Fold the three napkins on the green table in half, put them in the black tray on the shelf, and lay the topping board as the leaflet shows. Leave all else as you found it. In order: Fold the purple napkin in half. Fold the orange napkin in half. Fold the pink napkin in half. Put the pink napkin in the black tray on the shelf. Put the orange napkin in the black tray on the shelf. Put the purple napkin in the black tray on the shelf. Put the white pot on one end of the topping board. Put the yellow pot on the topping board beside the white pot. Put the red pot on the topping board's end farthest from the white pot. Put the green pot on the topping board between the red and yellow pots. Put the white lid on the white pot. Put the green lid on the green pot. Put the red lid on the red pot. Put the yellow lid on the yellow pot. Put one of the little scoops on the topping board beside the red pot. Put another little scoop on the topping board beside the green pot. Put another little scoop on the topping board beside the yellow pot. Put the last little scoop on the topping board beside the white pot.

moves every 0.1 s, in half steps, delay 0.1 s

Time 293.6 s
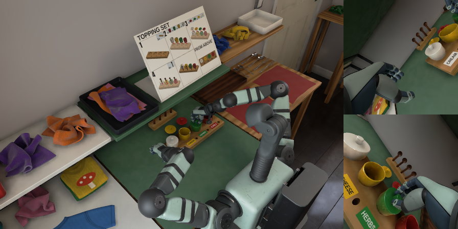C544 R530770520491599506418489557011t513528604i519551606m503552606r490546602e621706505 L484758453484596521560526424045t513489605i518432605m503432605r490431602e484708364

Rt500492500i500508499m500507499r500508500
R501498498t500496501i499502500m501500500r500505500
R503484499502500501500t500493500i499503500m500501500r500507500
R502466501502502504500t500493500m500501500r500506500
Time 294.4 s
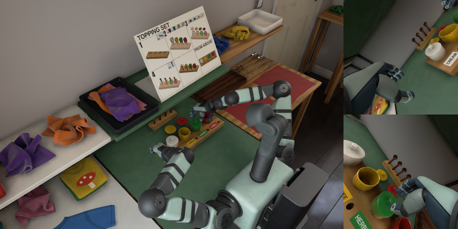C544 R530764521487599509420484557030t513518604i518560606m503560605r489560602e623704503 L485758453484596521560526424045t513489605i518432605m503432605r490431602e484708364

R467510533504504508500m500501500
R458516544507504507500
R455518547505504506500
R459520542504502505500
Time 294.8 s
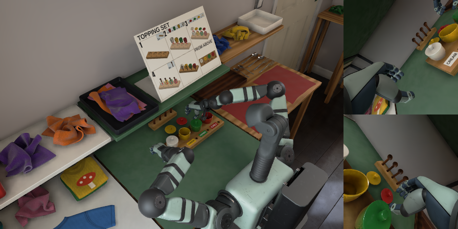C544 R522766529483598514422478559030t513518604i518560606m503561606r489561602e617706505 L484758453484596521560526424045t513489605i518432605m503432605r490431602e484708364

R465522537502502501500
R472526530498502499500
R479530524496502495500
R481534524495502494500
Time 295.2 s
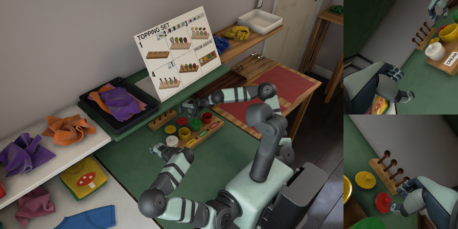C544 R514772537483598513423478560030t513518604i518560606m503561606r489561602e609710507 L484758453484596521560526424045t513489605i518432605m503432605r490431602e484708364

R483536517493502493500
R488534514493502493500
R494530508495500494500
R498528503496500495500
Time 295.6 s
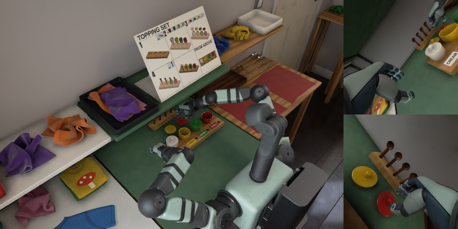C544 R511779540489599509423486562030t513518604i518560606m503561606r489561602e602713508 L484758453484596521560526424045t513489605i518432605m503432605r490431602e484708364

R500528500498500496500
R500524500499500497500
R500516500
hold
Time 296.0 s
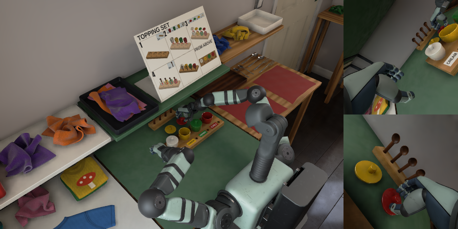C544 R511785541492599507423489562030t513518604i518560606m503561606r489561602e599716509 L484758453484596521560526424045t513489605i518432605m503432605r490431602e484708364

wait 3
Rt500500501
Rt500501501i500497500m500497500r500498500
Rt500504500i500494500m500494500r500495500
Rt500506500
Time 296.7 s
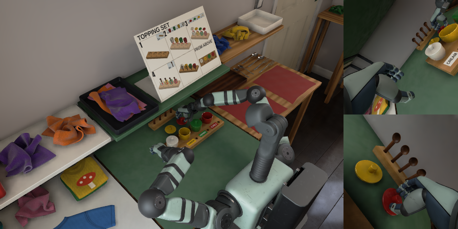C544 R510785541492599507422489562029t513518605i518560606m503560606r489561602e598716509 L484758453484596521560526424045t513489605i518432605m503432605r490431602e484708364

Rt500506500i500494500m500494500r500495500
Rt500505500i500494500m500494500r500495500
R503500499t500505500i500494500m500494500r500495500
Rt500505500i500495500m500495500r500495500
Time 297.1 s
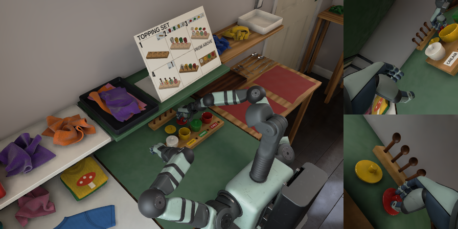C544 R511785541492599507422489562016t513524605i518552606m503553606r489554602e598716509 L484758453484596521560526424045t513489605i518432605m503432605r490431602e484708364

Rt500506500r500495500
Rt500504499i499496499m500498499r500495500
Rt501510496i499493497m501497498r500493500
Rt501514494i499491496m501496497
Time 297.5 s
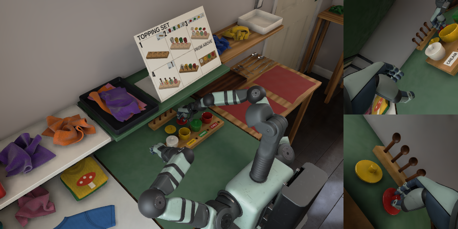C544 R511785541492599507422489562011t513526605i518550606m503549606r489548602e599716509 L484758453484596521560526424045t513489605i518432605m503432605r490431602e484708364

Rt501512496i499492497m500497499
Rt501515495i499491496m500496498
Rt501516494i499490496
Ri500489496m501495498
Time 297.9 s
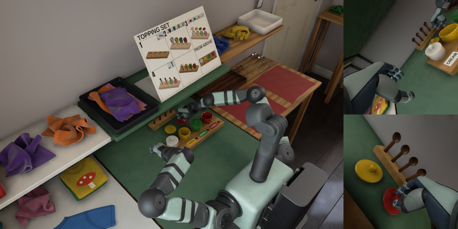C544 R511785541492599507422489562009t513527604i517549605m503548605r489543602e599716509 L484758453484596521560526424045t513489605i518432605m503432605r490431602e484708364

R501496498
R503488495502500504500
R506480495504500505500
R509474494505500506500e519496504
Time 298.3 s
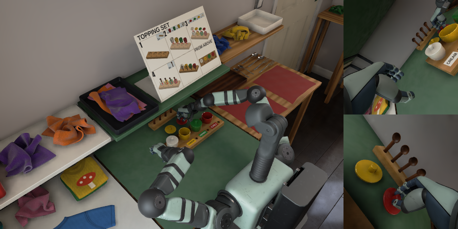C544 R511785540491599508423488562008t513528604i519549605m504549605r489543602e599716509 L484758453484597521560526424045t513489605i518432605m503432605r490431602e484708364

R511472495506500509500
R512466496506500509500
R517460497506500509500
R522458496509500508500
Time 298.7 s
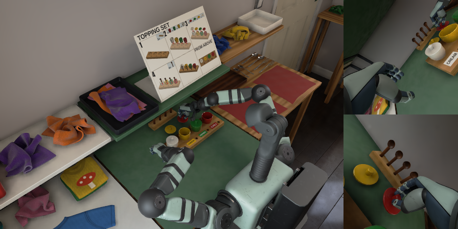C544 R513779540485598512423481562008t513528604i519549605m504549605r489543602e605714510 L484758453484596521560526424045t513489605i518432605m503432605r490431602e484708364

R527456497509500508500
R530460499505500506500
R533468498502500504500
R538478497
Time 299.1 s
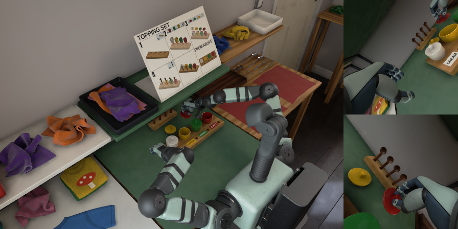C544 R517770540480596517425473560008t513528604i519549605m504549605r489543602e613711509 L485758453484596521560526424045t513489605i518432605m503432605r490431602e484708364

R541484497498500499500t502515495
R548486494496500495500
R553488493493500493500
R556488493493500493500
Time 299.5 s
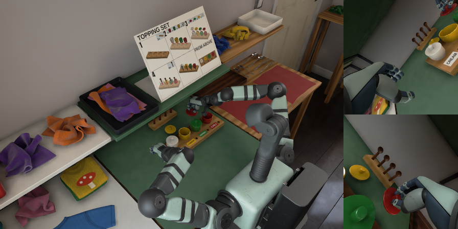C544 R526766539480597516425475561008t513528604i519549605m504549605r489543602e622709508 L484758453484597521560526424045t513489605i518432605m503432605r490431602e484708364

R556490493493500493500
R552492492494500491500
R545494492494500491500
R536500493495500494500
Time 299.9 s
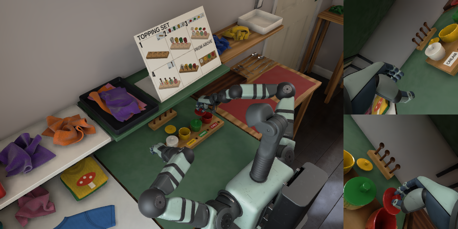C544 R538765538486598511423482562008t513528604i519549605m504549605r489543602e631709507 L485758453484596521560526424045t513489605i518432605m503432605r490431602e484708364

R531504494495500494500
R525508495496500495500
R522510496496500495500
R514506497498500496500
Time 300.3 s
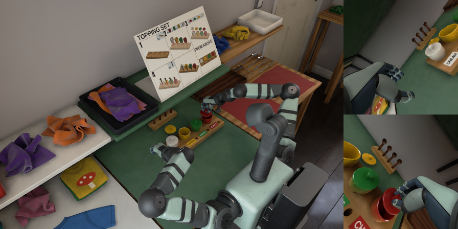C544 R545766537490599508423488562008t513528604i519549605m504549605r489543602e636710506 L485758453484596521560526424045t513489605i518432605m503432605r490431602e484708364

hold
R499498497
hold
Rt503516495
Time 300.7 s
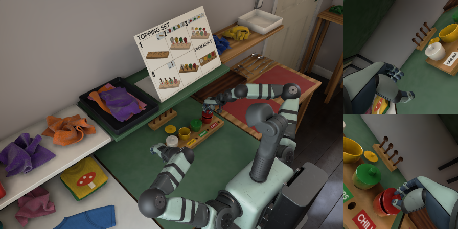C544 R546767537492599507423490562008t513528604i519549605m504549605r489543602e636710506 L485758453484596521560526424045t513489605i518432605m503432605r490431602e484708364

hold
hold
R499498497
hold
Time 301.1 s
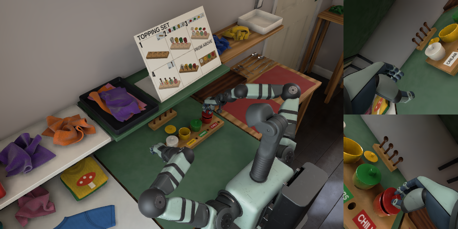C544 R546767536492599507423490562008t514528604i519549605m504549605r489543602e636710506 L485758453484596521560526424045t513489605i518432605m503432605r490431602e484708364

hold
hold
R504502498
R504504498
R504506498t502515495e500510507
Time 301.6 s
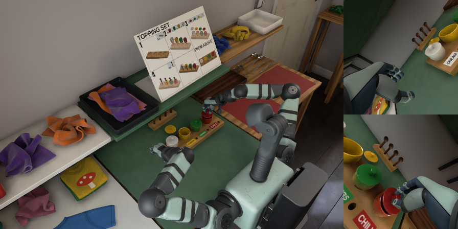C544 R546767536492599507423490562008t514528604i519549606m504549605r489543602e636710506 L485758453484596521560526424045t513489605i518432605m503432605r490431602e484708364

R501508498
R501508498
R501508498
R501510498
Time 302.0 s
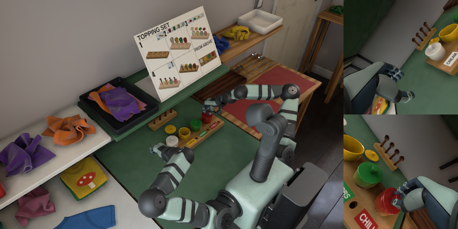C544 R547769536492599507423490562008t514528604i519549605m504548605r489543602e636712507 L485758453484596521560526424045t513489605i518432605m503432605r490431602e484708364

R501510498
hold
hold
R501504498
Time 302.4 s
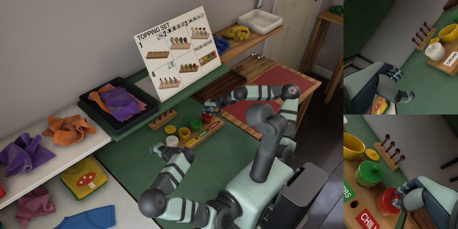C544 R546770536492599507423489562008t514528604i519549605m504548605r489543602e636712508 L485758453484596521560526424045t513489605i518432605m503432605r490431602e484708364

hold
Rt501511496i499492497m500496498
R501502498t500504499i499497499m500499499
R501498498t500499500i500501500m500501500
Rr500501500
Rt500499500i500501500m500501500r500502500
Rt500499500m500501500
Rt500497500i500503500m500503500r500504500
Rt500493500i500508500m500508500r500508500
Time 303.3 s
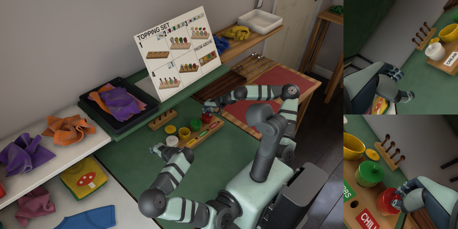C544 R547770536492599507423490562012t514526604i519551606m504550605r489544602e636712507 L485758453484596521560526424045t513489605i518432605m503432605r490431602e484708364

Rt500490500i500509500m500509500r500514500
R501498498t499496500i499501500m500501500r500507500
R501484498502498501500t499495500i499500500m500501500r500506500
R499466497504498505500t499496500i499500500m500501500r500503500
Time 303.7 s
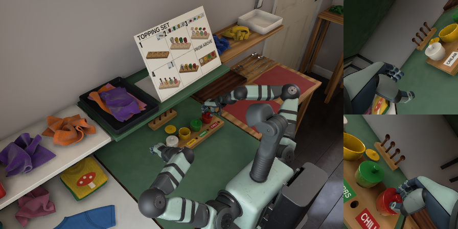C544 R546770536492599507423490562026t513519604i518558606m504558605r489556602e636712507 L485758453484596521560526424045t513489605i518432605m503432605r490431602e484708364

R497460498505498506500t499497500i500504500m500504500r500505500
R495470497504498505500t500501500r500504500
R479482495505498506500
R459494489505498506500
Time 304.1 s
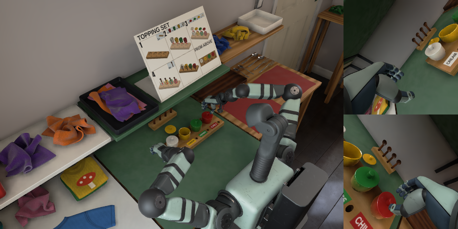C544 R546763536488599509422485561031t512516604i518560606m504560605r489560602e638711506 L485758453484596521560526424045t513489605i518432605m503432605r490431602e484708364

R433500481506498509500
R413500474506496509500
R406500471505496506500
R406502471504496505500
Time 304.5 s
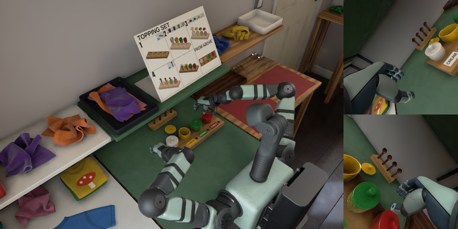C544 R532763533483598513422478559030t513518604i518561606m504560605r489561602e628708506 L485758453484596521560526424045t513489605i518432605m503432605r490431602e484708364

R417504472502496504500e420498496
R428510474502496501500e427504496
R437516476500494500500
R438522477500494500500
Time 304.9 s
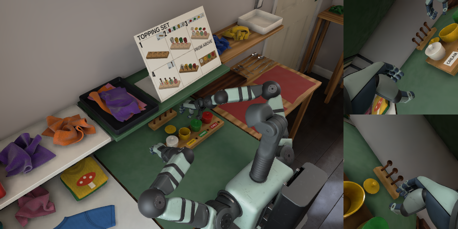C544 R514764527481597514421476556030t513518604i518561606m504560605r489561602e610706505 L484758453484596521560526424045t513489605i518432605m503432605r490431602e484708364

R445528481498496499500
R453530487498496499500
R463534494498498496500
R468536500496500495500
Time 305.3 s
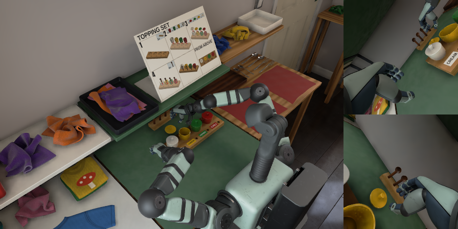C544 R501770523481597512418478553030t513518604i518561606m504560605r489561602e598708503 L484758453484596521560526424045t513489605i518432605m503432605r490431602e484708364

R475538505494500491500
R481538504494500491500
R488536504496500492500
R494530501496500495500
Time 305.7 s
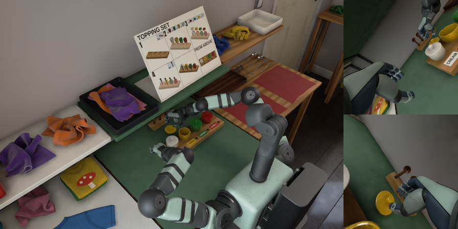C544 R495779523487599508417485554030t513518604i518561606m504560605r489561602e589712502 L484758453484596521560526424045t513489605i518432605m503432605r490431602e484708364

R499526502496500495500
R502522501
R503514499
R503504499500500500500
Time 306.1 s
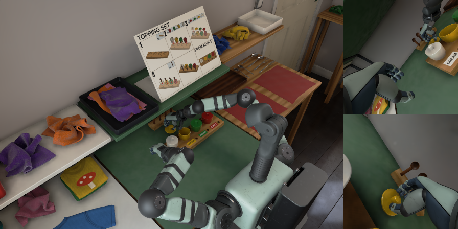C544 R494785524491599506416489554030t513518604i518561606m504560605r489561602e585716503 L484758453484596521560526424045t513489605i518432605m503432605r490431602e484708364

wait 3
Rt500499500
hold
hold
Rt500502501i500495500m500497500r500497500
Rt500504500i500493499m500495500r500495500
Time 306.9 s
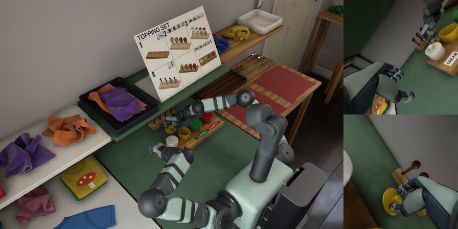C544 R494785524491599506416490554029t513518604i518561606m504560605r489561602e585716503 L484758453484596521560526424045t513489605i518432605m503432605r490431602e484708364

Ri500493499m500495500r500495500
Rt500506500i500493500m500495500r500495500
R502500501m500495500r500495500
Rt500504500i500495500m500495500r500495500
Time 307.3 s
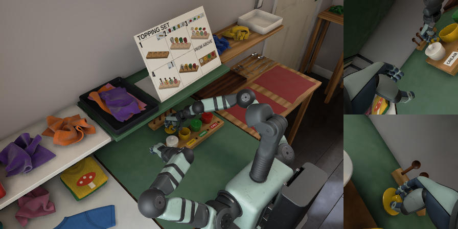C544 R494785524491599506416490554018t513523605i518552606m504554605r489555602e585716503 L484758453484596521560526424045t513489605i518432605m503432605r490431602e484708364

Rt500505500m500495500r500495500
Rt500505500r500496500
Rt500503499i500497499m500500499r500495500
Rt500509497i499494498m500499499r500494500
